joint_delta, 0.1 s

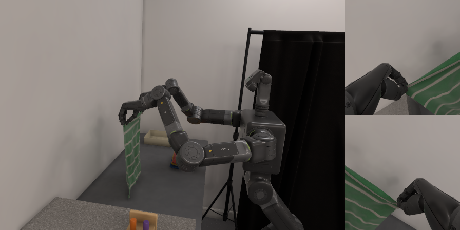R joints 85 13 -44 82 26 -92 40, 640 -76 425, 36 0 -93, 93 0 36, 0, tips 14 38 125, 22 49 125, 4 48 125, -13 47 122, -28 49 110. L joints 85 29 -45 87 37 -87 37, 640 185 427, 37 0 -93, -93 0 -37, 0, tips 16 -39 124, 21 -52 126, 7 -50 127, -13 -47 122, -28 -49 109. Torso joints 314. Base. Camera 258 1221 760, 15 -96 -26, -98 -17 6

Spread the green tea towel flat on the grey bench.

R528488500445499537486500t506538480i496479489m501490494r500500500l500500500 L527480499444493529477500t503465481i498521490m498512493r500500500l500500500
